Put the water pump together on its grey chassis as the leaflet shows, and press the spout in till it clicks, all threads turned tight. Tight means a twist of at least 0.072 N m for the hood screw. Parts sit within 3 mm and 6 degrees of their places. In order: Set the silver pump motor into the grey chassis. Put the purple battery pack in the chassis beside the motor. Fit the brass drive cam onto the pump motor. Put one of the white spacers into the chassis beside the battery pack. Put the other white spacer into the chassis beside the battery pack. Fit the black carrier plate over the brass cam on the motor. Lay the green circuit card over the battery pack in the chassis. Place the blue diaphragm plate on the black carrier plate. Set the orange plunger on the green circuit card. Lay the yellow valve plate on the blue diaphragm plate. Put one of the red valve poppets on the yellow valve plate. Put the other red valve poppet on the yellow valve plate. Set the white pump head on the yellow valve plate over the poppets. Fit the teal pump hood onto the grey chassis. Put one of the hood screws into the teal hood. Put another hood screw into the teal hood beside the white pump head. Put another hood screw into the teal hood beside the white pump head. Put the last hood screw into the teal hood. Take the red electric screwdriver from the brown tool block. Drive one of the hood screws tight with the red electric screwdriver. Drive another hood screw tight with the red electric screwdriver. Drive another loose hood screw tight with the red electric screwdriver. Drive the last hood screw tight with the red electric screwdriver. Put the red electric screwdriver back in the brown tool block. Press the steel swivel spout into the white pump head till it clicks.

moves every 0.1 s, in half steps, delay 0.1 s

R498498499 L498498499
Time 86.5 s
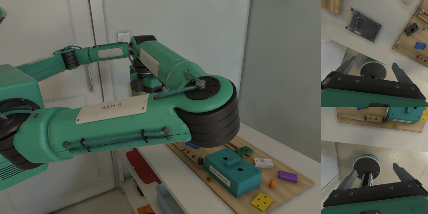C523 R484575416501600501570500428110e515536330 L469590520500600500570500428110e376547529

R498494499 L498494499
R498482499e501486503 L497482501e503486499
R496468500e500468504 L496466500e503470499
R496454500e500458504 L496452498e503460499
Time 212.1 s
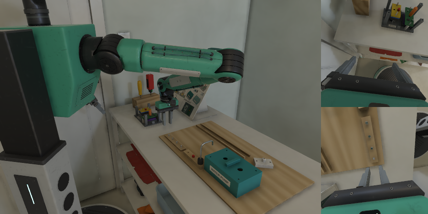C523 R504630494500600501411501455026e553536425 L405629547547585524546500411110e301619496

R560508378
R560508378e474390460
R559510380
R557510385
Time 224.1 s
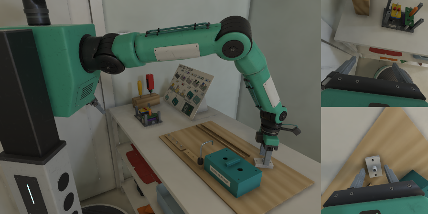C523 R603643433500600500480500402058e548515408 L405629547547585524546500411110e301619496

R496524500
R498510499
hold
hold
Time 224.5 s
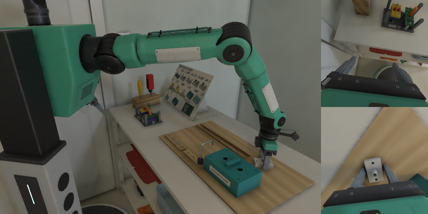C523 R603648434500600500480500402058e549519411 L405629547547585524546500411110e301619496

R497498497500500500477
hold
R498496499
hold
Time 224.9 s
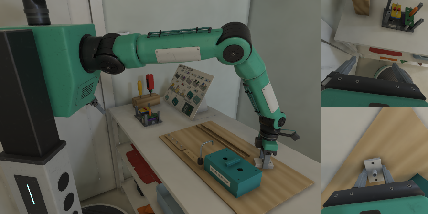C523 R603648434500600500480500402043e549519411 L405629547547585524546500411110e301619496

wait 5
R496496498
hold
hold
hold
R497478501
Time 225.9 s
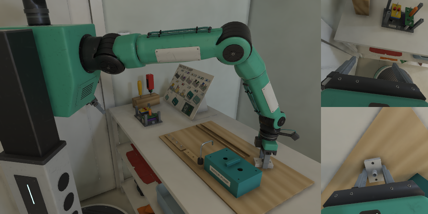C523 R602647434500600500480500402043e549519411 L405629547547585524546500411110e301619496

R490458509
R461450535500496500500
R426458566500494500500e488464482
R404470589500490500500
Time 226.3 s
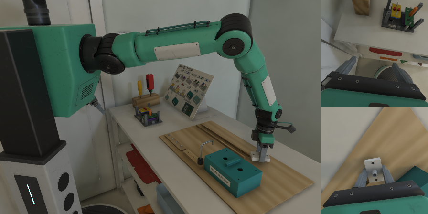C523 R597640439500600500482500402043e548514408 L405629547547585524546500411110e301618496

R399480598502488501500
R396484599501486503500
R393484600501486503500
R394484598500486500500
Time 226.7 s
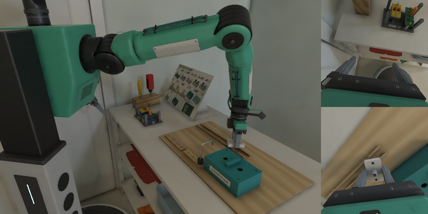C523 R577636459500600500490500400043e547509408 L405629547547585524546500411110e301619496

R394486598500484500500
R394486598502484501500
R393484600502482501500
R393484600500482500500
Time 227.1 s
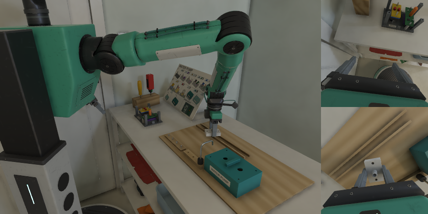C523 R555633479500600500501500400043e549512412 L405629547547585524546500411110e301619496

R396484599499482502500
R396484599500482500500
R394484598502480501500
R394486598500480500500
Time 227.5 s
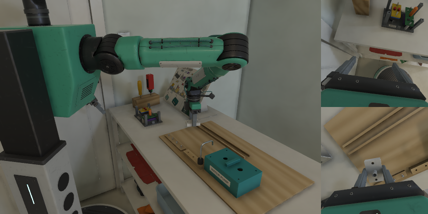C523 R533630500500600500515500401043e552527420 L405629547547585524546500411110e301619496

R393484600500482500500e501600588
R393484600500482500500
R396484599502482501500
R394486598502482501500
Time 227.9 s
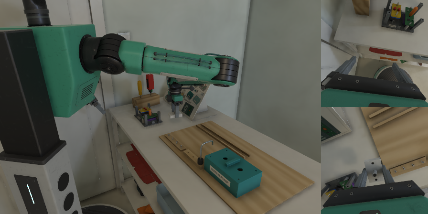C523 R512627521500600500528500404043e552547437 L405629547546585524546500411110e301619496

R392484597500484500500
R394484598500486500500
R394484598500486500500
R397484597503488499500
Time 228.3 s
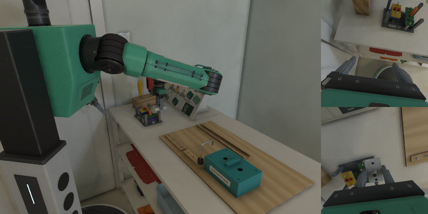C523 R490624541500600500538500408043e545564462 L405629547546585524546500411110e301619496

R401486592503490499500
R417504575502492501500
R439522554500494500500
R469532526
